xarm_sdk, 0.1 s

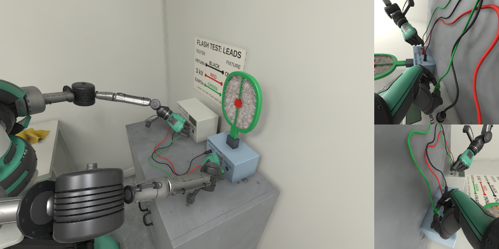R 704 -158 943, 73 0 -69, -1 100 -1, 3, tips 17 34 106, 19 58 109, 7 45 62, -11 43 56, -22 42 50. L 705 135 944, 70 0 -72, 0 100 0, 3, tips 17 -33 107, 18 -58 108, 7 -46 62, -10 -44 56, -22 -42 51. Base. Camera 349 -562 1507, 38 75 -54, 89 -45 0
right.set_servo_cartesian([703.9, -158.5, 943.4, -179.3, 46.6, -179.1])
right.set_gripper_position(23)
right.move_thumb(16.9, 34.1, 106.1)
right.move_index(19.3, 58.1, 108.6)
right.move_middle(6.5, 45.3, 62.3)
right.move_ring(-10.5, 43.1, 55.6)
right.move_little(-22.4, 41.9, 50.2)
left.set_servo_cartesian([705.5, 134.7, 944.4, 180.0, 44.2, -180.0])
left.set_gripper_position(29)
left.move_thumb(17.4, -33.3, 106.8)
left.move_index(18.5, -57.6, 108.3)
left.move_middle(6.6, -45.7, 62.1)
left.move_ring(-10.1, -43.7, 55.9)
left.move_little(-21.9, -41.6, 50.6)
base.move(0.0, 0.0, 0.0)

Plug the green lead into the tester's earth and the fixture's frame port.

right.set_servo_cartesian([710.7, -157.2, 944.6, -179.3, 46.6, -179.1])
right.set_gripper_position(0)
right.move_thumb(18.2, 44.5, 100.7)
right.move_index(21.1, 46.5, 101.6)
right.move_middle(6.6, 44.9, 62.6)
right.move_ring(-10.2, 42.6, 55.8)
right.move_little(-22.0, 41.9, 50.1)
left.set_servo_cartesian([713.4, 134.7, 945.4, 180.1, 43.9, -179.9])
left.set_gripper_position(0)
left.move_thumb(18.1, -44.1, 101.1)
left.move_index(20.3, -46.3, 101.4)
left.move_middle(6.6, -45.7, 62.2)
left.move_ring(-10.2, -43.8, 55.7)
left.move_little(-21.5, -41.5, 50.6)
base.move(0.2, 0.0, 0.0)
